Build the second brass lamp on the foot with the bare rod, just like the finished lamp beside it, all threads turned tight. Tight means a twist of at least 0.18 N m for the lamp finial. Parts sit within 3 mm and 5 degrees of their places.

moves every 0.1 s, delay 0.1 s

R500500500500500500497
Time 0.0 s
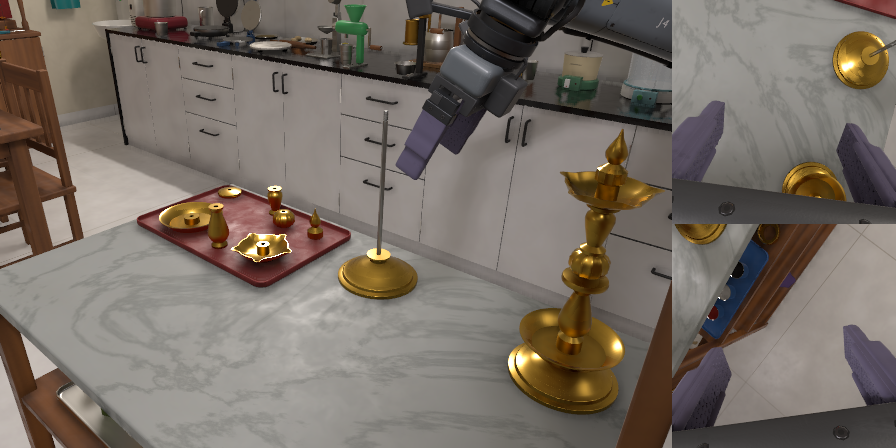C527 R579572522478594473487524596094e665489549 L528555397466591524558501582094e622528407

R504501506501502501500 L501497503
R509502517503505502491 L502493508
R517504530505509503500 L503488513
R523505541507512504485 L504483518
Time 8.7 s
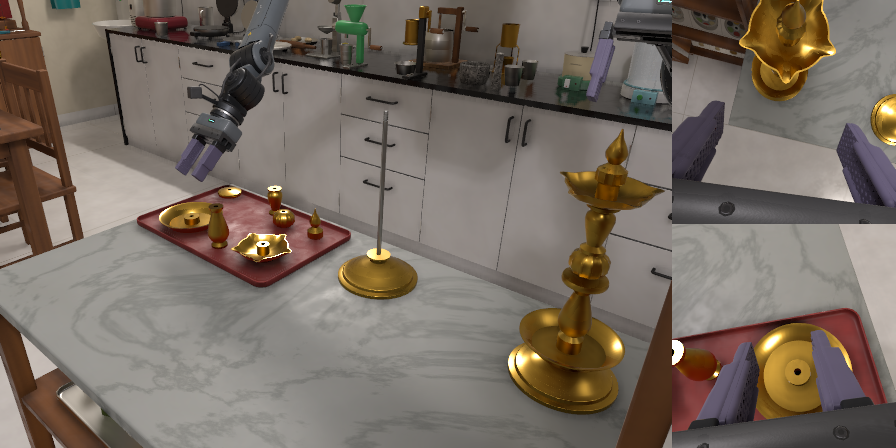C527 R426605511452568444424500565045e471513612 L595544419476591466419501559094e655547485

R500502500
R497509499
R495519499
R495530499
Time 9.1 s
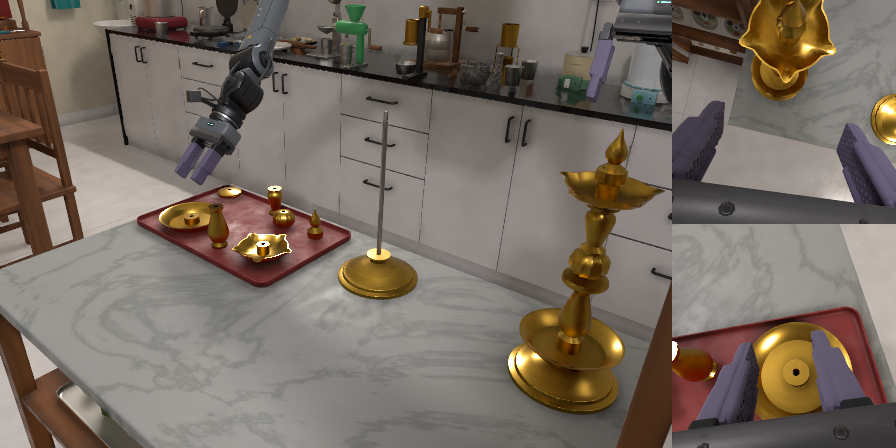C527 R425609511452568444424500565045e472515609 L595544419476591466419500559094e655547485

R497537499500499500500
R499537499
R500532500
R500523501
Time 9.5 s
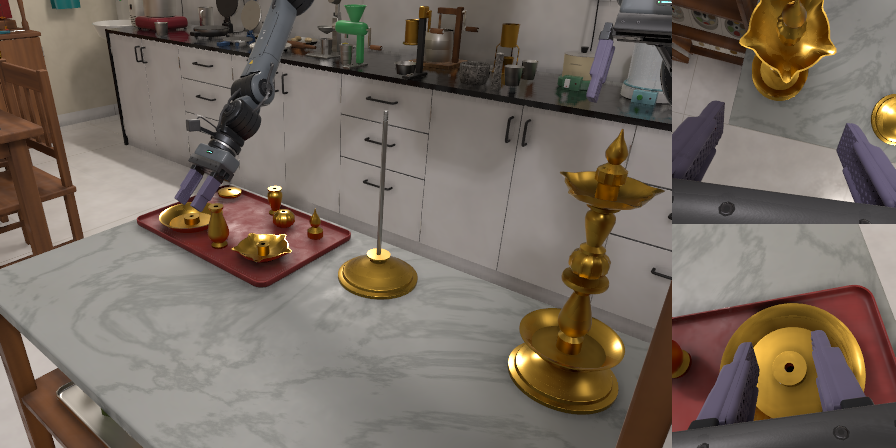C527 R424625511453568444423500564045e477524600 L595544419476591466419501559094e655547485

R500514501
R500506501
R500502500
hold
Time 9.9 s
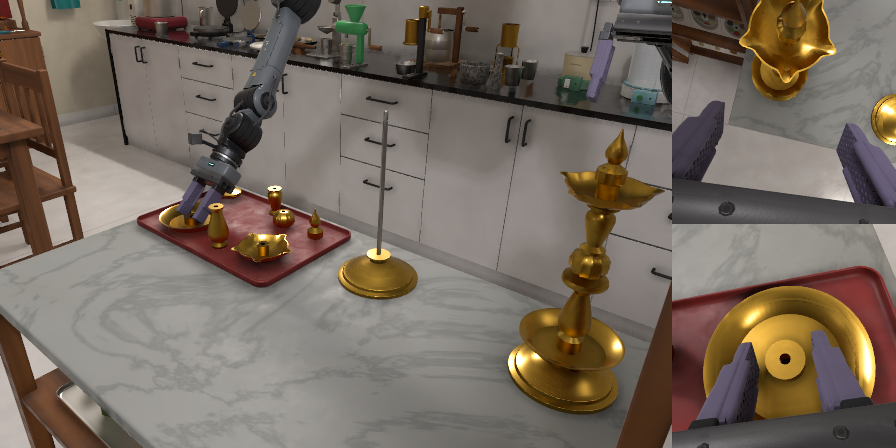C527 R424629511453568444423500564045e478526598 L595544419476591466419501559094e655547485

R500500500500500500460
R500500500500500500460
R500500500500500500460
hold
R500500500500500500460
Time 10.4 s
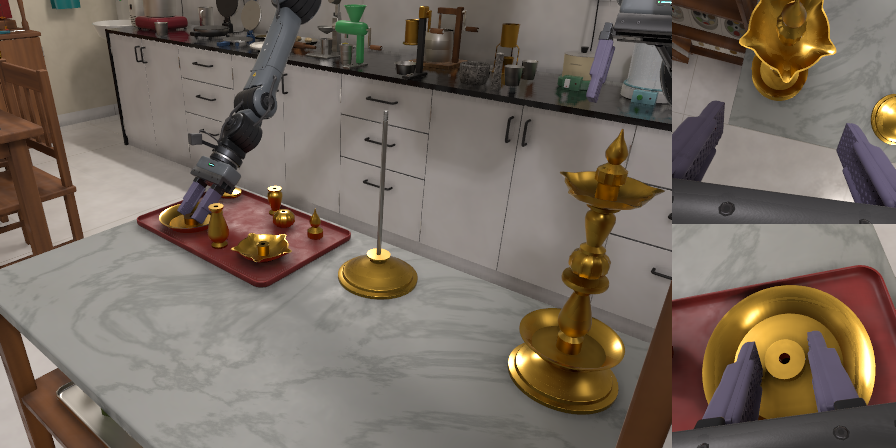C527 R424629511453568444423500564031e478526598 L595544419476591466419501559094e655547485

hold
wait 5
R499486500
R500471499
R503457495499499500500
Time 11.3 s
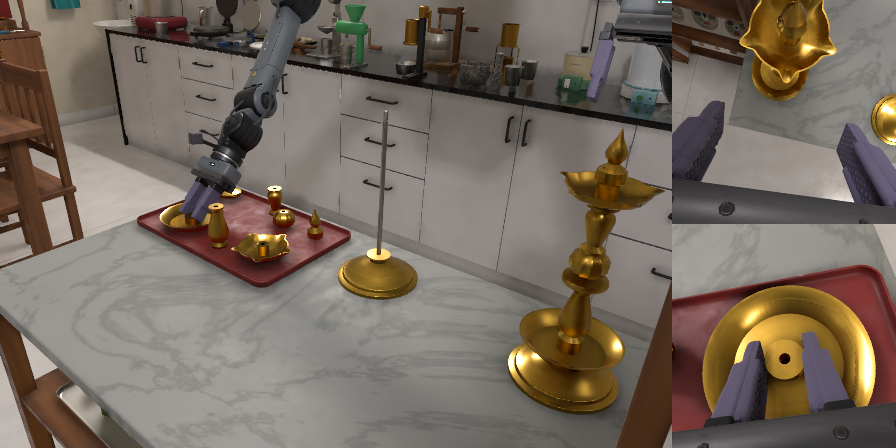C527 R425625511453568444423500564031e476523602 L596544419476591466419501559094e655547485

R512452491499497500500
R521454484500495500500
R528460479500493500500
R533463475499492500500
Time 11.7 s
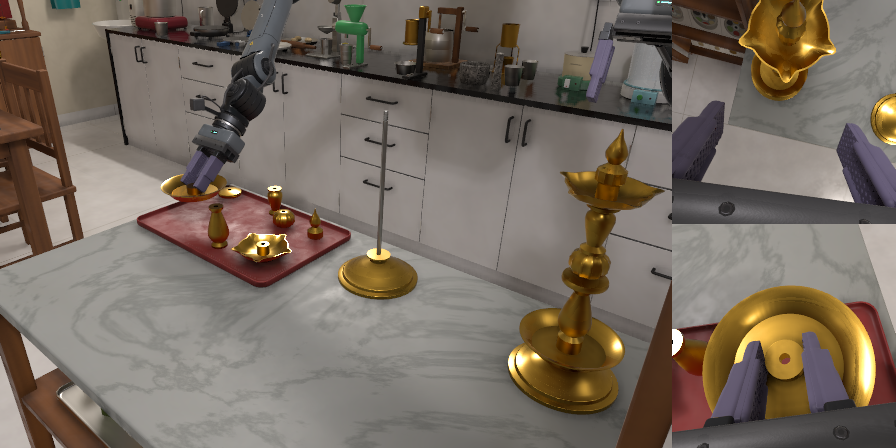C527 R431606506456568442420500560031e471514610 L595544419476591466419500559094e655547485

R536466474499492500500
R536467474499492500500
R536468474500492500500
R536468475500492500500
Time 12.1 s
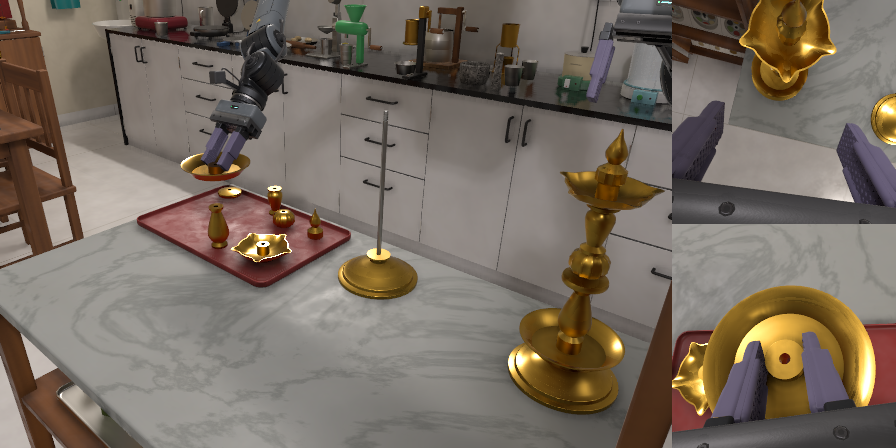C527 R447591495463568437413500550031e469510609 L595544419476591466419501559094e655547485

R536468475499492500500
R536468475499491500500
R536468475500491500500
R535468475500492500500
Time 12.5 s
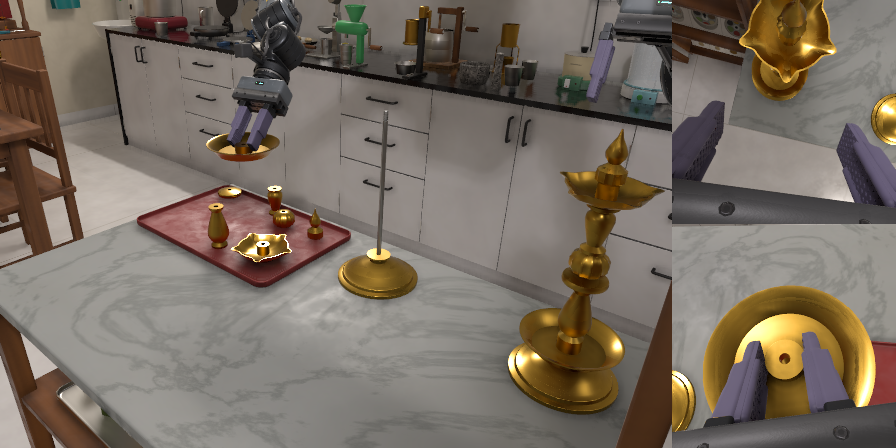C527 R463578484472568432408500538031e467510604 L595544419476591466419501559094e655547485

R536468475500492500500
R536468476500492500500
R536468476500492499500e497498474
R536468476500492499500e497496470
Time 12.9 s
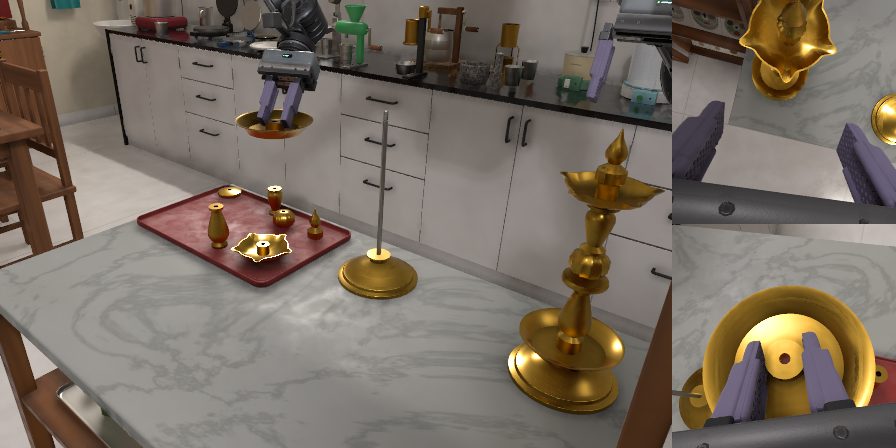C527 R479564473480568430404500527031e466509594 L595544419476591466419501559094e655547485

R534469476500492500500
R527475481499493500500
R519483487499495500500
R510491494
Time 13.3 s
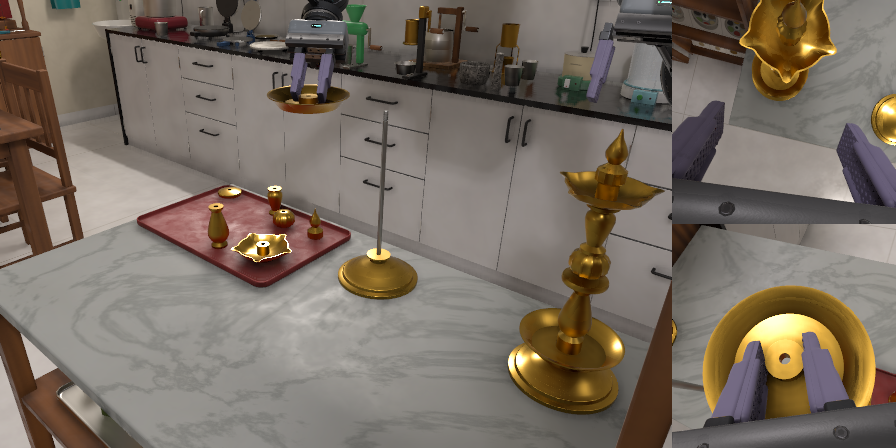C527 R492552464488568428401500516031e466508583 L595544419476591466419501559094e655547485

R503496498
hold
R500499500
R502499499
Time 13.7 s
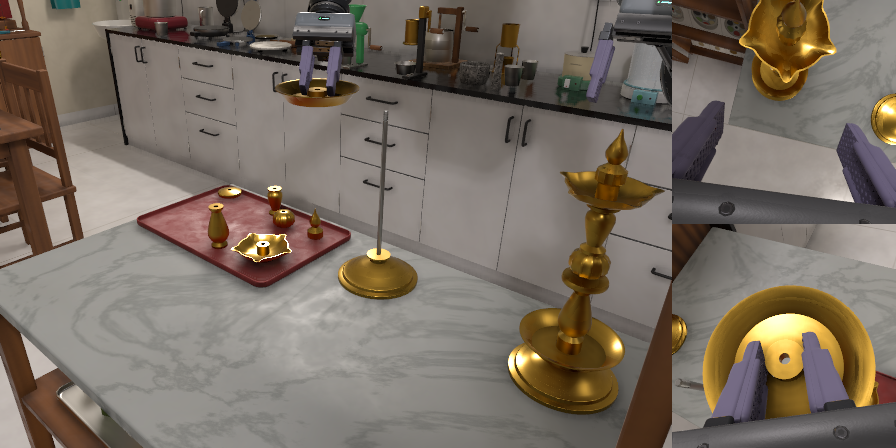C527 R494551463489568427401500515031e466508582 L595544419476591466419501559094e655547485

R510499498
R520499497
R531499496
R538499495
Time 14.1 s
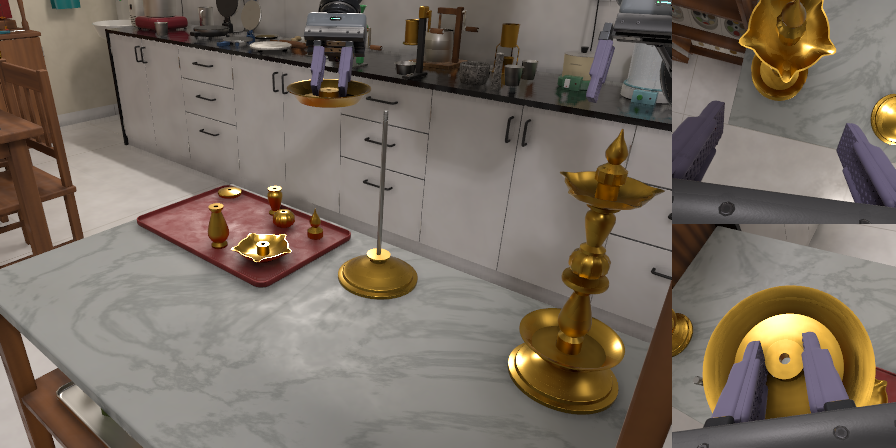C527 R503550462489568427401500515031e468511577 L595544419476591466419501559094e655547485

R540500495
R538501495
R529503496
R519504497
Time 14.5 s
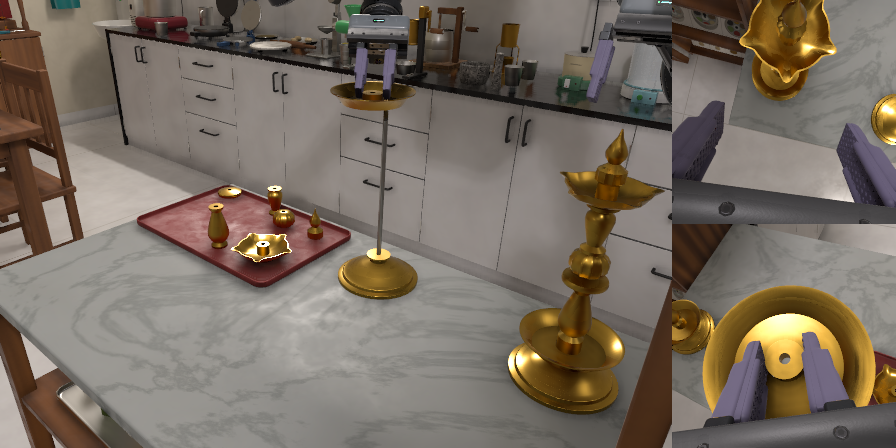C527 R517551460489568427401500515031e472514570 L595544419476591466419501559094e655547485

R509502498
R503500500
hold
R500499500
